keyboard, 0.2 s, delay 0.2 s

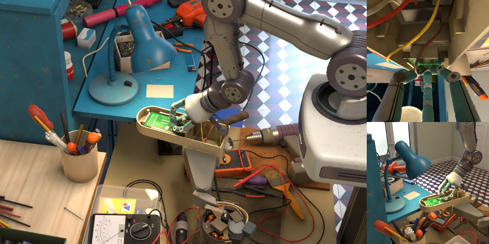R 21 1062 1136, -61 75 26, -68 -33 -66, 5, tips 0 -12 123, 10 6 123, -3 2 119. Camera 1103, 3 68 73, 100 -4 0

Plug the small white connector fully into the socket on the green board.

> a5 r1 s2 k3 l7 x5
